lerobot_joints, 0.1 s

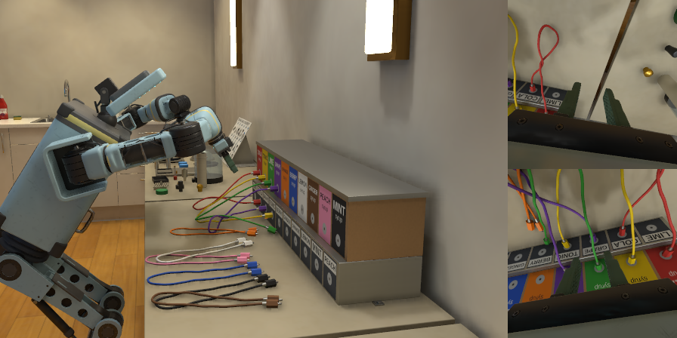R joints 137 17 -89 94 -105 88 -102, 591 -25 208, 49 0 -87, 1 100 0, 38. L joints 151 64 -95 118 98 -92 55, 480 302 229, 26 -1 -96, 1 100 -1, 38. Torso joints 308. Base. Camera 259 -1861 557, 21 96 -19, 98 -22 -1
{"right_j1.pos": 137.2, "right_j2.pos": 16.7, "right_j3.pos": -88.8, "right_j4.pos": 94.4, "right_j5.pos": -105.4, "right_j6.pos": 87.8, "right_j7.pos": -101.8, "right_grip.pos": 35, "left_j1.pos": 150.6, "left_j2.pos": 63.7, "left_j3.pos": -94.7, "left_j4.pos": 118.4, "left_j5.pos": 97.8, "left_j6.pos": -92.4, "left_j7.pos": 54.5, "left_grip.pos": 35, "t1.pos": 307.6, "forward.pos": 0.0, "left.pos": 0.0, "turn_left.pos": 0.0}

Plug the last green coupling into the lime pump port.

{"right_j1.pos": 137.4, "right_j2.pos": 17.3, "right_j3.pos": -88.5, "right_j4.pos": 97.5, "right_j5.pos": -104.9, "right_j6.pos": 88.9, "right_j7.pos": -99.5, "right_grip.pos": 35, "left_j1.pos": 150.6, "left_j2.pos": 63.6, "left_j3.pos": -94.7, "left_j4.pos": 118.4, "left_j5.pos": 97.8, "left_j6.pos": -92.4, "left_j7.pos": 54.5, "left_grip.pos": 35, "t1.pos": 307.6, "forward.pos": 0.0, "left.pos": 0.0, "turn_left.pos": 0.0}
